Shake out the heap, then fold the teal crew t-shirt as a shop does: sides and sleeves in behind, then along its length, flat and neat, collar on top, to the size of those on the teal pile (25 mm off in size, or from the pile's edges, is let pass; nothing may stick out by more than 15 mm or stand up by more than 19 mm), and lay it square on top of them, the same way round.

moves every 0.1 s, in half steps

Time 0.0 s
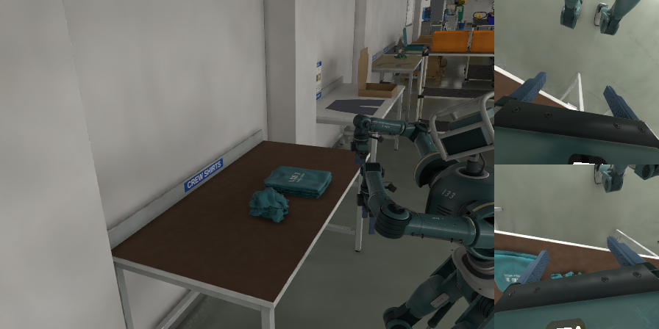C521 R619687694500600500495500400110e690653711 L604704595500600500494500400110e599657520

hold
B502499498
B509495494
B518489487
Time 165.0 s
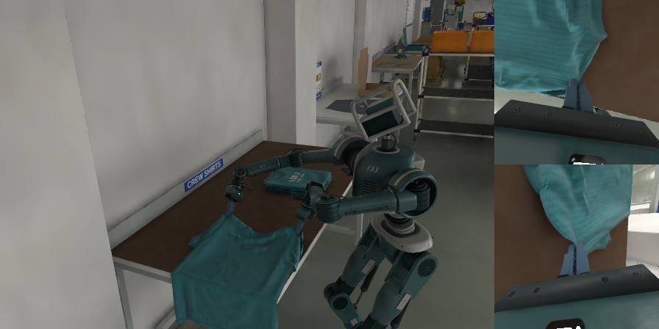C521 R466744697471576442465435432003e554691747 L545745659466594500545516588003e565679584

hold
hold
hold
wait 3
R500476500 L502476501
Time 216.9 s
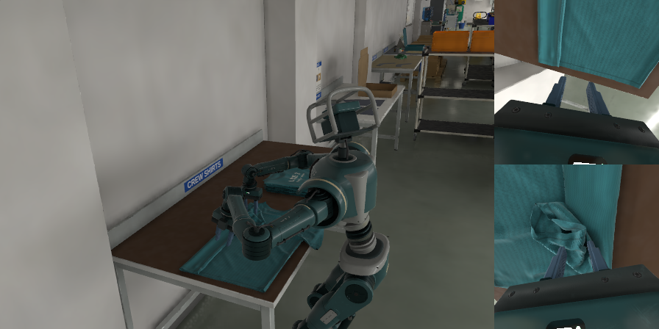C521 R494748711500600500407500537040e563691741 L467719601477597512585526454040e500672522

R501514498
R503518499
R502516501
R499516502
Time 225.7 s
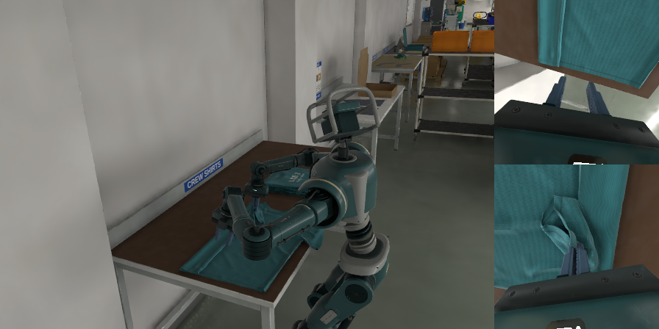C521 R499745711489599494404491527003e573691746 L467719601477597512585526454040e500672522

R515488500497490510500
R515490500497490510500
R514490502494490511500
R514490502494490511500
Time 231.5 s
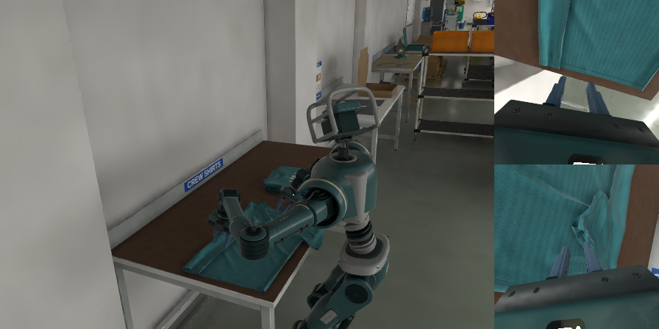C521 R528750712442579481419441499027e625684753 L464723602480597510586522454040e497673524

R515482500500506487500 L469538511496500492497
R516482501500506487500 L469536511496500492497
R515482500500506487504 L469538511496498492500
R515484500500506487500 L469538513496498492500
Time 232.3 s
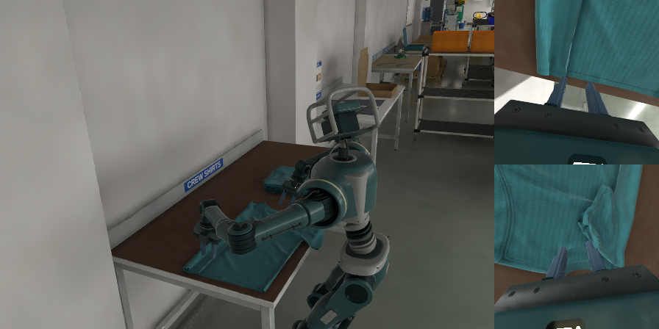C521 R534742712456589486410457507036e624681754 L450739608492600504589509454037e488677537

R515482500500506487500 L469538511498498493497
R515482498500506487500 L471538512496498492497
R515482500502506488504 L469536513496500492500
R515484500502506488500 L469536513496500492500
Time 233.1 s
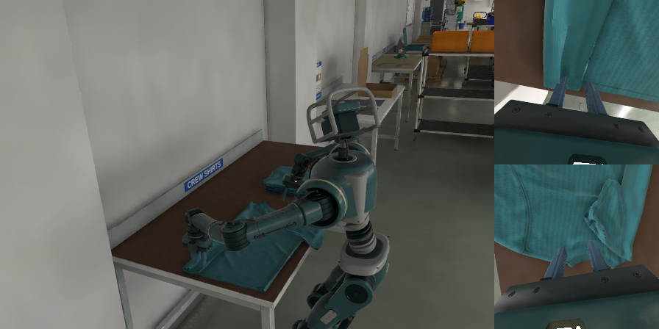C521 R539736712467594489406468513040e623680754 L441751612500600500590500456034e483682550

hold
R500500500 L500502500
L500508500
L500514500
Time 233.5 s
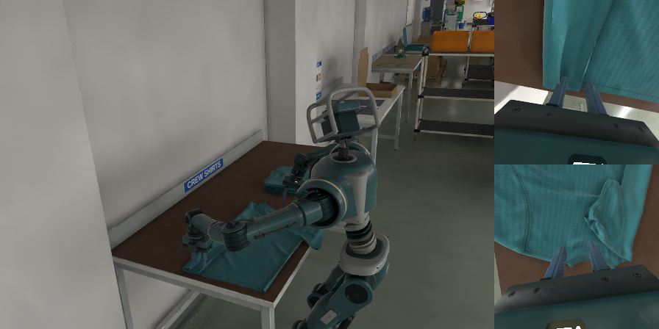C521 R539736712467594489406468513040e623680754 L441752612500600500590500456034e483682550

L500518500
L500518500
L500520500
L500518500500500500495
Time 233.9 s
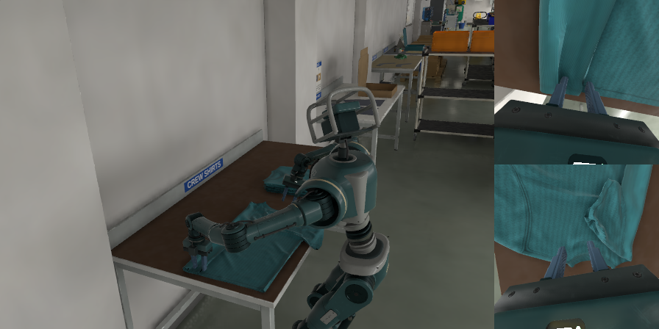C521 R539736712467594489406468513040e623680754 L441755612500600500590500456034e483684551

L503510499
L505504497500502500490
L505500497
L503500497500500500495
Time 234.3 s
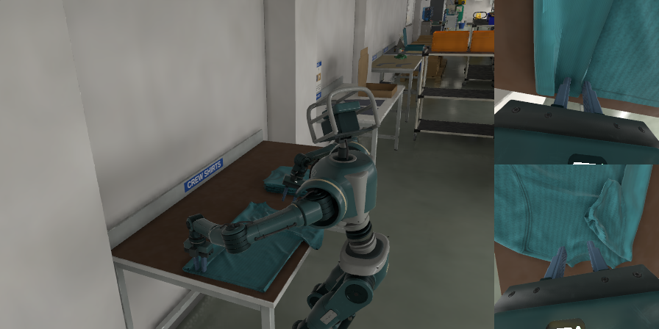C521 R539736712467594489406468513040e623680754 L442757611500600501589500455020e483685550

L503500497
L505500497500500500495
hold
L503500499
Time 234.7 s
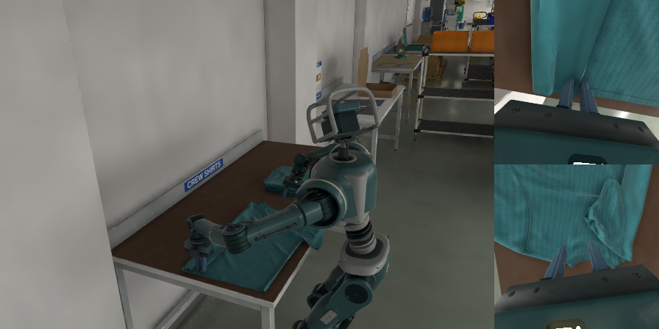C521 R539736712467594489406468513040e623680754 L442757611500600501589500455014e483684550

L503500499
L503500499500500500493
L500500500500500500493
hold
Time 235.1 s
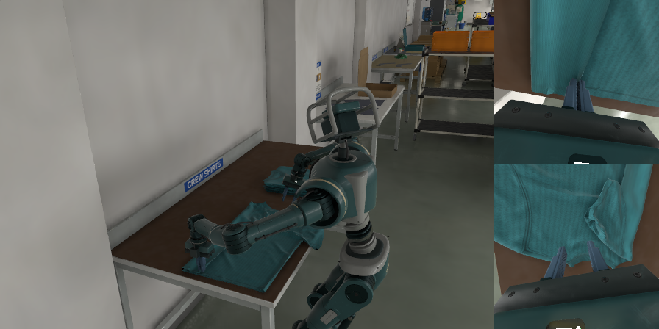C521 R539736712467594489406468513040e623680754 L442757611500600500589500455004e483684549

L500500500500500500495
hold
hold
hold
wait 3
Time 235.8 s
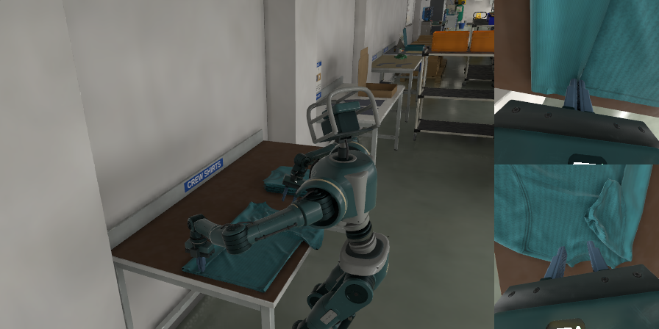C521 R539736712467594489406468513040e623680754 L443757611500600501589500455003e483684549

L501496498504500508500
L503494499507500517500
L505494497510500522500
L505494497510500520500
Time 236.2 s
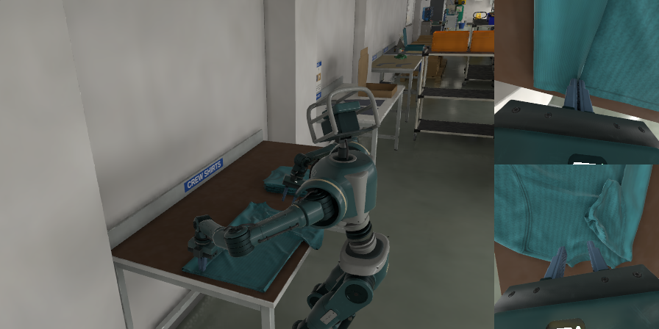C521 R539736712467594489406468513040e623680754 L443756610488599506589514456003e485684544

L505496497510500520500
L505498497510500522500
L505500497512500523500
L505500497512500521500
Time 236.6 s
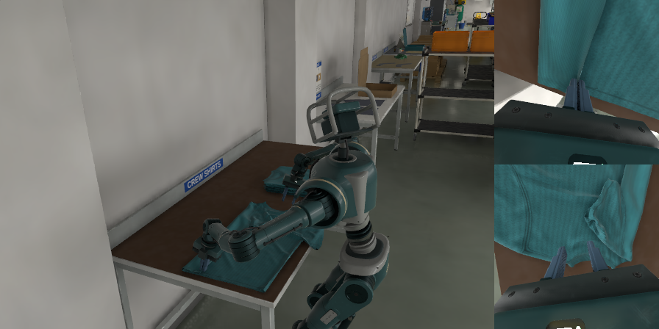C521 R539736712467594489406468513040e623680754 L444755610472595514585531458003e489684537

L506500495510500520500
L506500495510500522500
L506498495510500522500
L506498495510500520500
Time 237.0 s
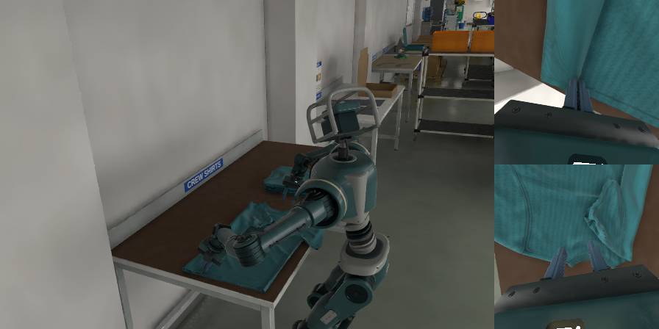C521 R539736712467594489406468513040e623680754 L446755609458588521579547460003e494684531

L504500499
hold
hold
hold
hold
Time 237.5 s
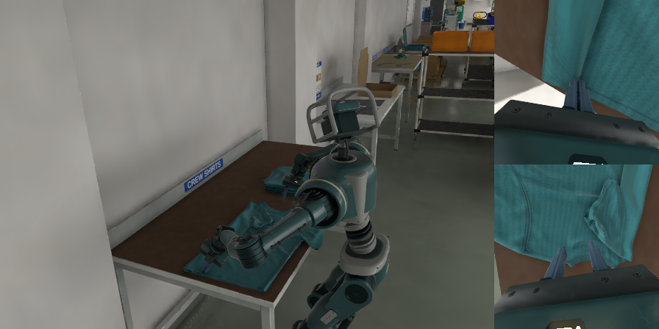C521 R539736712467594489406468513040e623680754 L446755609456587522578550461003e495684529

L500498500500500500510
L500496500500500500511
L501494498
L501496498500500500507
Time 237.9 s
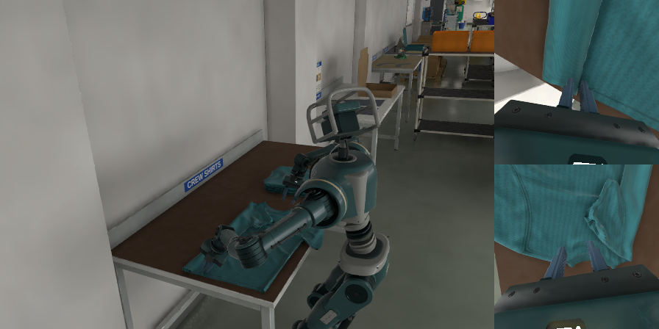C521 R539736712467594489406468513040e623680754 L446755609456587522578550461014e495684529

L500496500
L502496501
L507494498
L513494493500500500504
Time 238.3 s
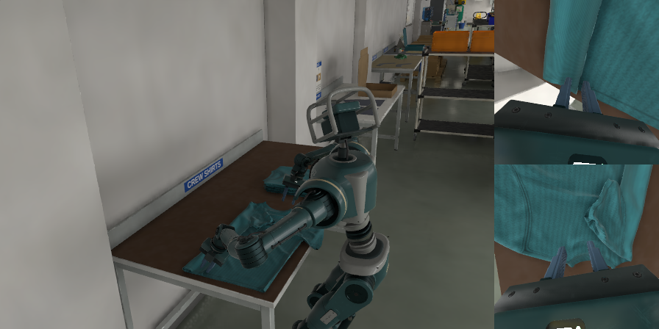C521 R539736712467594489406468513040e623680754 L447754608456587522578550461021e495684528

L515492492
L515494492500500500504
L509492497495500490500
L503490499490500480504
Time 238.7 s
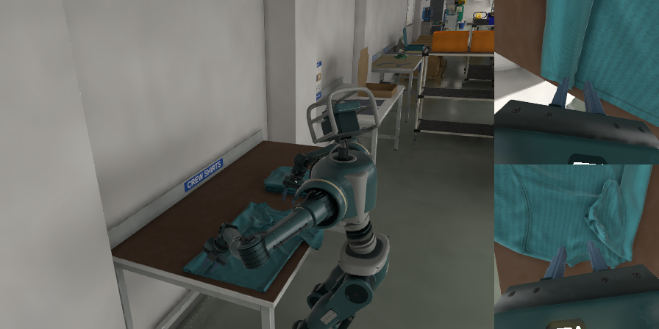C521 R539736712467594489406468513040e623680754 L450752607458588521579547461029e496683527

L497488501487500475500
L499488502487500475504
L500486500487500475500
L500486500488500473504
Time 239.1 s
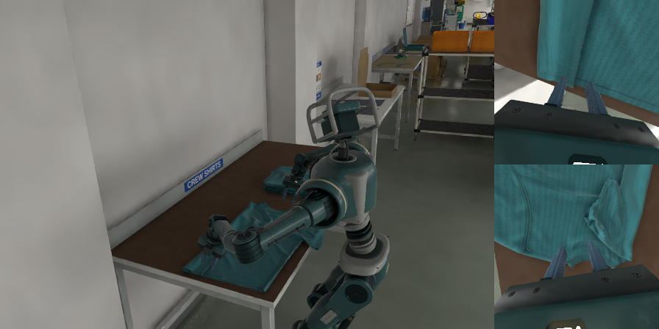C521 R539736712467594489406468513040e623680754 L449749607475596512586528457037e492681532

L499486502489500474500
L499486502489500476504
L500486500487500475500
L500486500486500477500
